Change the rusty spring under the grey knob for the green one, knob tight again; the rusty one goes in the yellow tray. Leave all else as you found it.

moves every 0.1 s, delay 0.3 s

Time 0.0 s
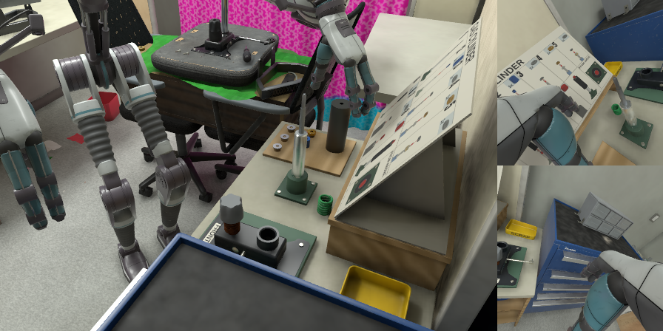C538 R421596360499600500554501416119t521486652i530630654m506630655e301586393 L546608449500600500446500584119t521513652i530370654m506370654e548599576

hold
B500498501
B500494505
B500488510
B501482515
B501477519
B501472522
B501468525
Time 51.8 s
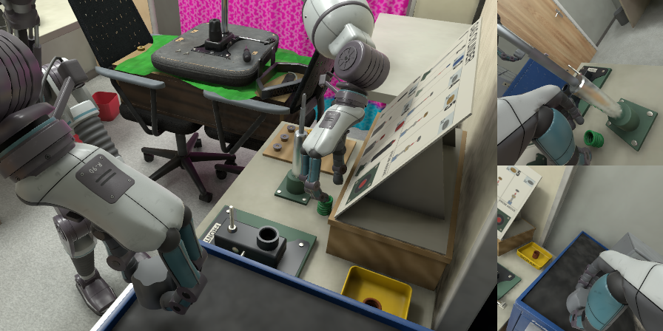C538 R471592315500600500592500460036t521530653i530587655m507585654e336511333 L539641411518597481573500568047t521476653i530409655m506408655e527558541

L498523496t500498500i500502500m500502500
L498528497t501497500
L500522499t501493499i500505499m500503499
L500513500t501500500i500501500m500501500
Lt500501500
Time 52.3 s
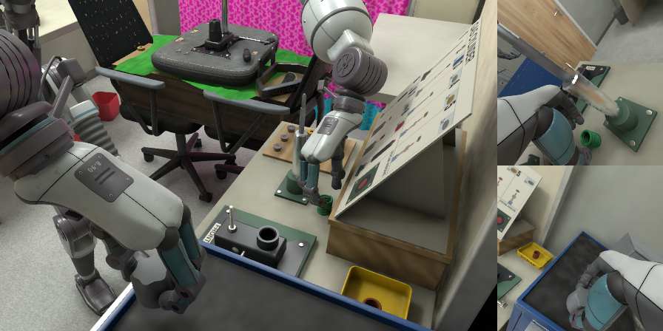C538 R471592315500600500592500460036t521530653i530587655m506585654e336511333 L538648410518597481573500569044t521474653i530410655m506410655e526562539

hold
Lt500500501i500502500m500502500
Lt500496501i500505500m500505500
Lt500492500i500509500m500508500
Lt500490500i500510500m500510500
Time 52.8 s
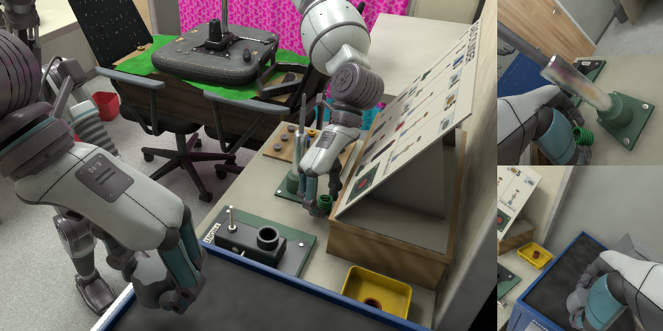C538 R471591315500600500592500460036t521530653i530587655m506585654e336511333 L538652410518597481573500569041t522473653i530412655m506412655e526564539

Lt500495500i500506500m500505500
Lt500501500i500501500m500506500
Lt500496499i500504499m500500499
Lt501488497i500509498m500502499
Lt502481495i499513496m500503498
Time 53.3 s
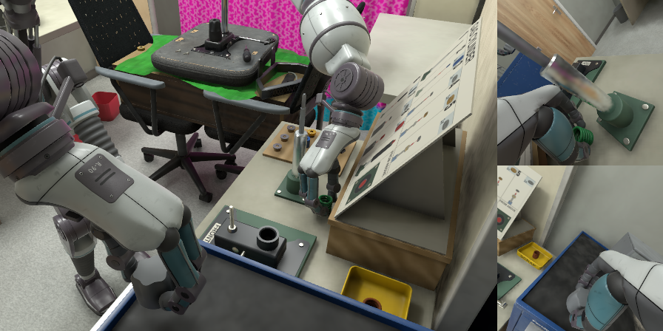C538 R471592315500600500592500460036t521530653i530587655m506585654e336511333 L538652410518597481573500569027t521467654i530419655m506421655e526563539

Lt502481495i499513496m500504498
Lt503481495i499515496m501506498
hold
hold
L500490500m500504499e501493501
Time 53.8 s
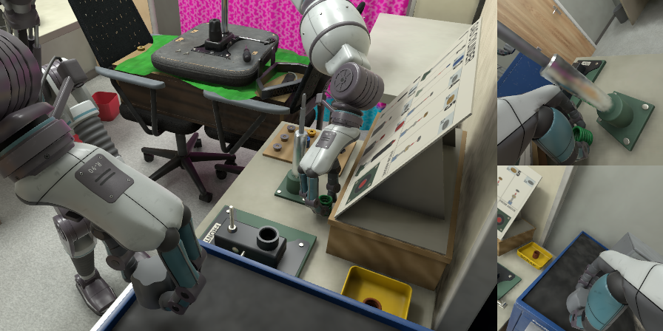C538 R471592315500600500592500460036t521530653i530587655m506585654e336511333 L538652410518597481573500569023t520465653i530421655m506423653e526564539

L500479500e502487503
L499463500e503481505
L496453499e503478506
L490447495e503476504
L480450491e502480501
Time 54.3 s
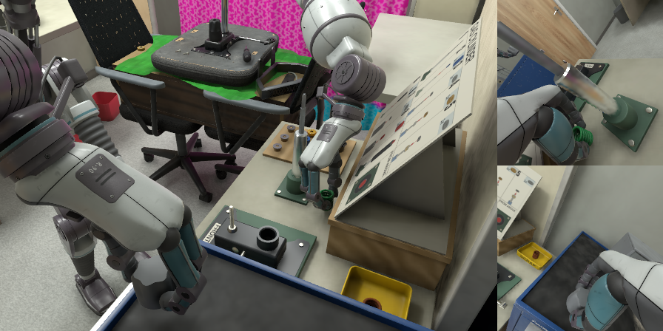C538 R471592315500600500592500460036t521530653i530587655m506585654e336511333 L538641410518597481573500569023t520465653i530421655m506423654e527559540

L468460485e502482495
L460469479e503483486
L453482476e503487480
L450489475t504481495e502492478
L449495475e501494475
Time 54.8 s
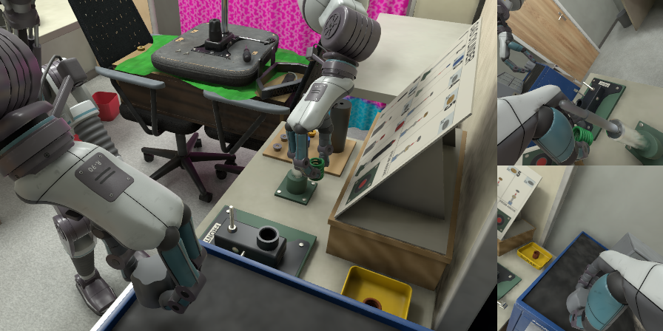C538 R471592315500600500592500460036t521530653i530587655m506585654e336511333 L523620402518597481573500569023t520465653i530421655m506423654e528548539

L449498475e501494473
L449501476e500496470
L452502477e499498469
L464503482e499498477
L477508490e499502484
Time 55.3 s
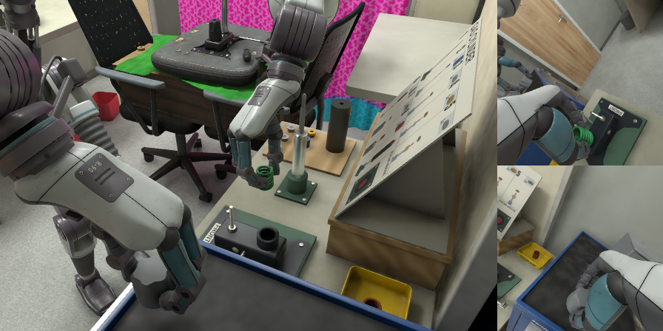C538 R471592315500600500592500460036t521530653i530587655m506585654e336511333 L496618389518597482573499569023t521465653i530421655m506423654e529544525

L490506496e499504492
Le500501499
L501500500
hold
L500501500
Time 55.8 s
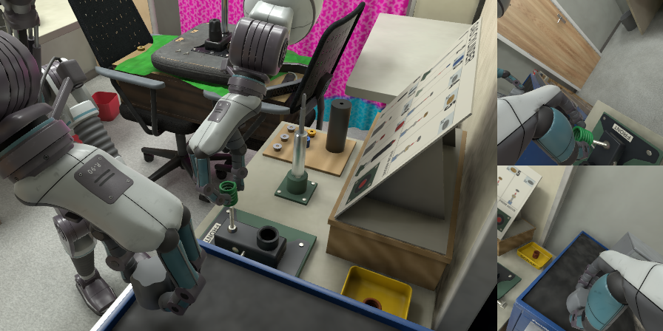C538 R471592315500600500592500460036t521530653i530587655m506585654e336511333 L488620385518597481573500569023t521465653i530421655m506423654e528544517

L501507501
L502514502t505481495
L502524502
L501530501
L500531500e499512497
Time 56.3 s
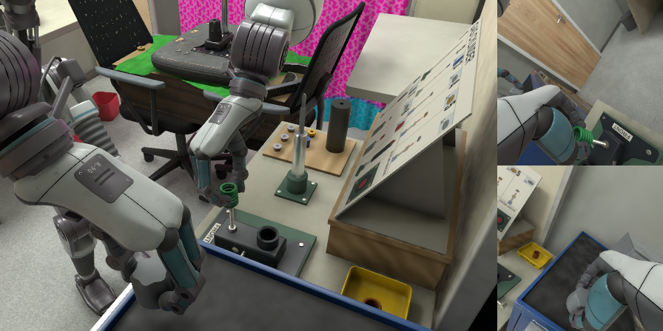C538 R471592315500600500592500460036t521530653i530587655m506585654e336511333 L488623385518597481573500569023t521465653i530421655m506423654e528546517

L500525499
L500519500
L500514501t502485497i500511497m500503499
L500508501t501495499i500504499m500501500
L500503500t500501500i500499500m500499500
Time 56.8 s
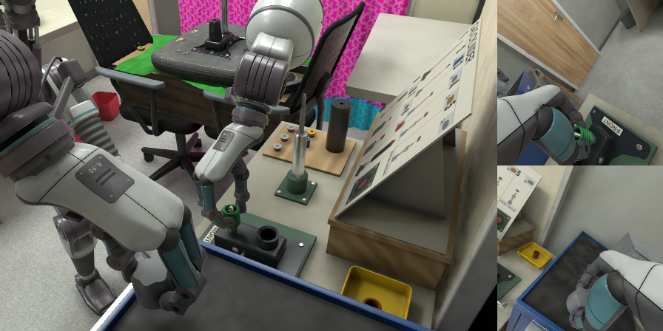C538 R471592315500600500592500460036t521530653i530587655m506585654e336511333 L488638385518597481573500568023t522465653i530421655m506424654e528552516

hold
Lt500501500i500499500m500499500
Lm500499500
Lt500503500i500497500m500497500
Lt500507500i499492499m500491500
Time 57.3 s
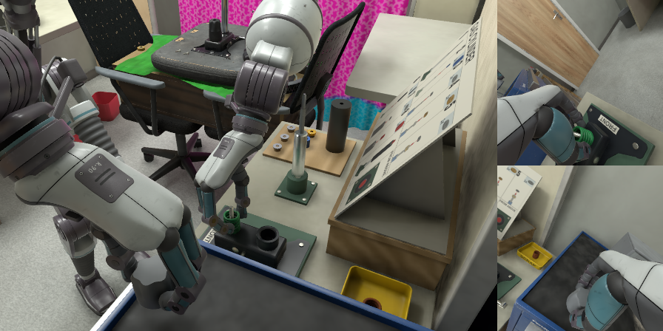C538 R471592315500600500592500460036t521530653i530587655m506585654e336511333 L488639385518597481573500568027t522468654i530419656m506422654e528554516

Lt500508500i499490499m500489500
Lt500505499i500494499
Lt500501500
Lt500499500
Li500501500
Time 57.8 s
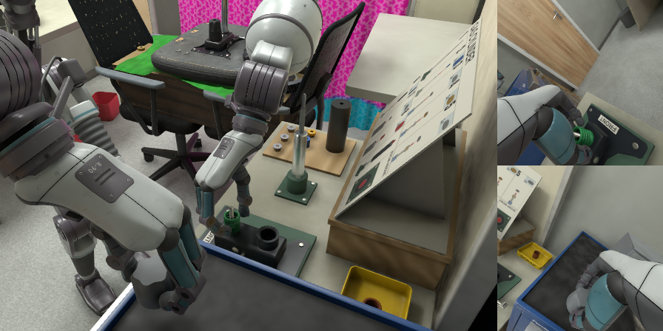C538 R471592315500600500592500460036t521530653i530587655m506585654e336511333 L488639386518597481573500569044t522475653i530410655m506411654e528554516

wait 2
R503500511500499500500 L500490500t499503500i500496500m500496500
R506500523 L500479500t499507500i500492500m500493500
R509499538500496500500e508493502 L500464501i500493500e502480505
R511499550500493500500e512492502 L498456505500501500500e502476507
R513499556500491500500t504525493i499480494m501495498e514493502 L494452515501502501500e502476515
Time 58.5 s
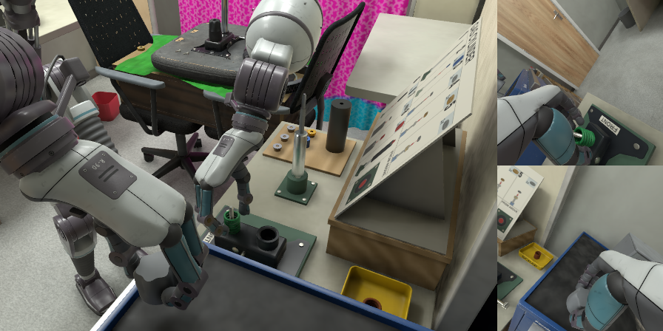C538 R473592319500600500592500461036t521530653i530587655m506585654e337511333 L488635385518597481573500569049t521476653i530407655m506407654e528552516

R514501557500489500500t504521495i499482495m501496499e517494502 L488459529503503503500e502481524
R514504557500488500500t504525494i499480495m501495499e520495502 L485467539504505504500e502486531
R514506557501488500500t503523494i499481495m500496499e522497502 L483473544505506504500e501490533
R514511556501489500500t502522494i499482495e525500502 L482477547506506505500e499492533
R513517553501489500500t502523494i499481495e528503502 L482479548507506505500e498492531
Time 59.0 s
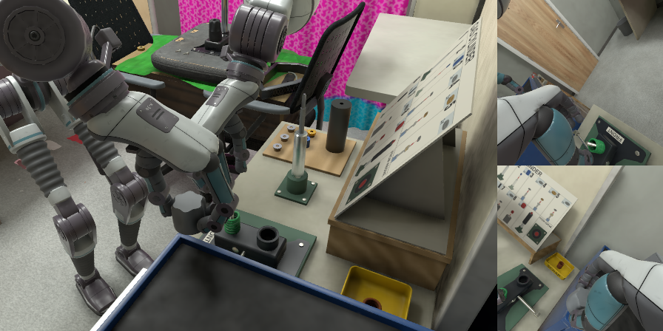C538 R479592347500600499597500477036t522529653i530587655m506585654e345507334 L484613396514597483576500565057t521481653i530403655m506403654e529541526

R512526550500488500500t502522495i499482495 L482479547506507505500e497492531
R511533546500489500500t502523494i499481495m501496499 L481480547506507504500e496493530
R509540539501492500500t502522495i499482495 L481480547507506504500e496494531
R508542530501494500500t502523494i500481495 L481479547507506504500e495494530
R504540518t502527493i500479494m501495499 L481480547506506504500e494496532
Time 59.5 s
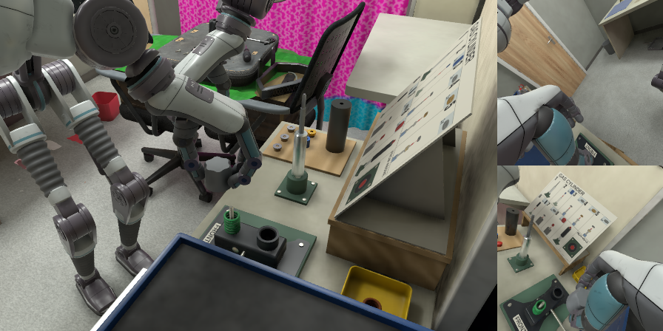C538 R486603375500600499600500498036t522529653i529587655m506585654e360509335 L474602421506599491583500556057t521481653i530403655m506403654e528537544

R503527507t502530491i500477493m501494498 L482480544505505503500e493494532
R499516501t502529492 L485486536e493495527
Rt502523494i499481494m500496498 L490489525503501502500
Rt502522495i499482495m500496499 L495495513
hold
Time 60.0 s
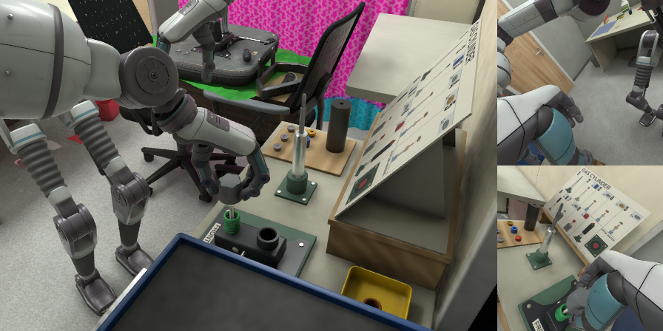C538 R489620383499600500600501503036t521529653i530587655m506585654e368519335 L465591444501600498587500549057t521481653i530403655m506403654e524534561

L500500499
L500500499500500500500
R500501500
R500506500
R500512500
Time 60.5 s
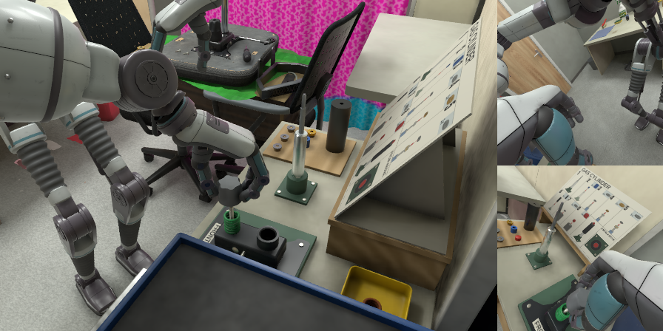C538 R488620383500600500600500503037t521529653i529587654m506585654e368519335 L463590447500600500587500548057t521481653i530403655m506403654e524534563

R500515500
R500516500
R500514500
R500512500
R500511500
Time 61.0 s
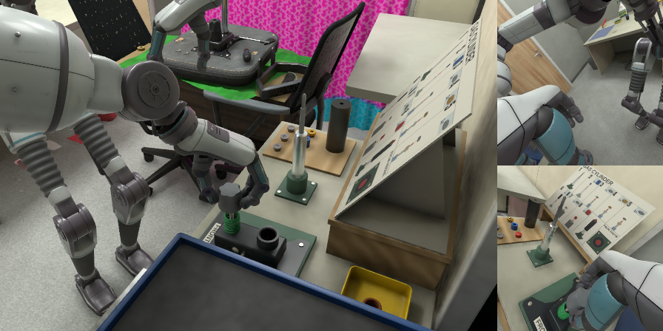C538 R488626383499600500600501503037t521529653i529587654m506585654e369523335 L463590448500600500587500548057t521481653i530403655m506403654e523534563

R500510500
R500506500
Rt502524494m501496499
Rt502527493i499479494m501495499
Rt502530491i500477493m501494498
